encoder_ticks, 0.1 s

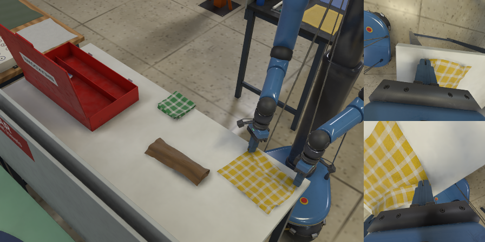R joints -23 -1 91 -4 -77 -126, 447 -74 29, 23 2 -97, -48 -87 -13, 2. L joints -9 -3 92 -2 -77 -80, 463 163 30, 23 0 -97, 97 1 23, 3. Torso joints 827. Base. Camera 1457 400 1305, -52 -46 -72, -68 74 3
1782,2031,3080,2001,1176,611,2,1944,2017,3098,2021,1176,1137,3,827,0,0,2048

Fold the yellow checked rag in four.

1782,2027,3076,2007,1178,611,2,1941,2013,3092,2020,1183,1140,3,828,0,0,2048
